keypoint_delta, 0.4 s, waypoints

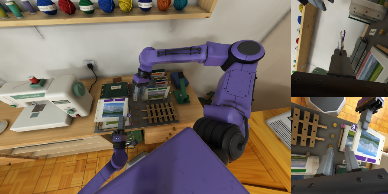R -37 443 341, -24 93 -29, -79 -36 -50, 27. L -140 542 236, -2 -20 98, 11 97 20, 4. Base. Head -31 54. Camera 1423, 0 81 59, 100 0 0

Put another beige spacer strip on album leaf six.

R534605450561502549542533581 L512517503472543498474551507 B500500500
